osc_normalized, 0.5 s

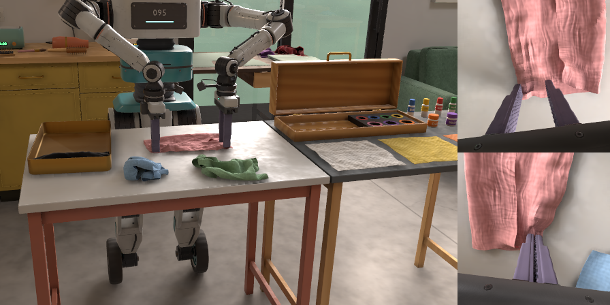R 454 -66 14, 1 1 -100, 100 2 1, 2. L 459 172 25, 0 0 -100, -100 -1 0, 42. Base. Camera 2111 -300 618, -90 27 -35, 27 96 3

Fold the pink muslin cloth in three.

[0.000, 0.000, 0.000, 0.000, 0.000, 0.000, 0.91, 0.011, 0.000, -0.053, 0.000, 0.000, 0.000, 0.39, 0.000, 0.000, 0.000]
